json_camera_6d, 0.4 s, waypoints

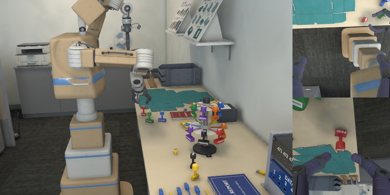R -25 29 1729, 12 59 80, -98 -3 17, 37, tips 0 -27 146, 0 26 147. L -117 -320 1803, 2 96 29, 9 29 -95, 126, tips 0 75 146, 0 -74 147. Base. Camera 635, -3 -96 -29
{"right": {"position": [-0.025, 0.029, 1.729], "rotation": [-0.126, 0.808, -0.575, -0.984, -0.029, 0.174], "gripper": 0.037, "thumb": [0.000, -0.027, 0.146], "index": [0.000, 0.026, 0.147]}, "left": {"position": [-0.117, -0.320, 1.803], "rotation": [0.995, -0.051, 0.083, 0.095, 0.291, -0.952], "gripper": 0.126, "thumb": [0.000, 0.075, 0.146], "index": [0.000, -0.074, 0.147]}, "base": [0.000, 0.000, 0.000]}

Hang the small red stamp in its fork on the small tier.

{"right": {"position": [-0.019, 0.046, 1.750], "rotation": [-0.108, 0.811, -0.575, -0.987, -0.017, 0.160], "gripper": 0.035, "thumb": [0.000, -0.025, 0.146], "index": [0.000, 0.024, 0.147]}, "left": {"position": [-0.117, -0.320, 1.803], "rotation": [0.995, -0.051, 0.083, 0.095, 0.292, -0.952], "gripper": 0.126, "thumb": [0.000, 0.075, 0.146], "index": [0.000, -0.074, 0.147]}, "base": [0.000, 0.000, 0.000]}
